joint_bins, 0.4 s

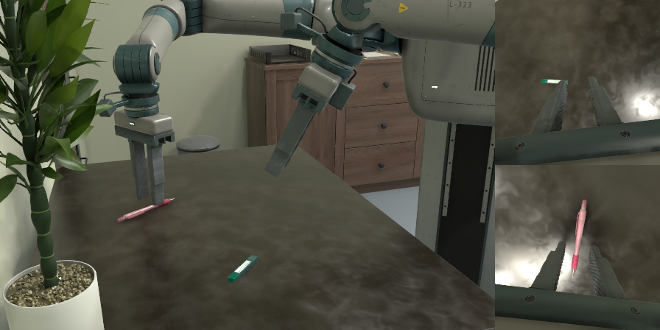R joints 109 70 -121 99 94 -76 40, 547 -517 32, 0 0 -100, -23 -97 0, 40. L joints 93 4 -85 90 89 -68 8, 585 -210 158, 10 -45 -89, -98 -21 0, 36. Torso joints 570. Camera 1248 127 408, -81 -48 -32, -50 86 -3

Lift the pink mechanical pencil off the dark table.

122 127 128 127 126 133 129 79 128 128 128 128 128 128 128 72 128
